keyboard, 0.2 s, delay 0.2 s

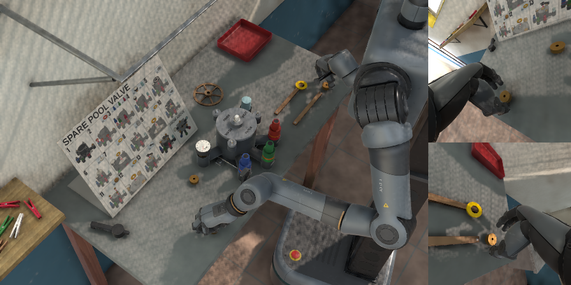R 404 1365 1284, 24 97 8, -31 0 95, 49, tips 16 14 124, 27 79 125, 6 80 125, -13 40 66. L 3 1370 713, 0 100 2, 99 0 14, 45, tips 17 -16 124, 26 -78 125, 6 -78 124, -13 -40 66. Camera 1407, 0 80 59, 100 0 0

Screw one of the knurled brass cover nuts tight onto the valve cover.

R> x1 L> f6 x14 thumb 1 -2 0 index 0 3 0 middle 0 3 0
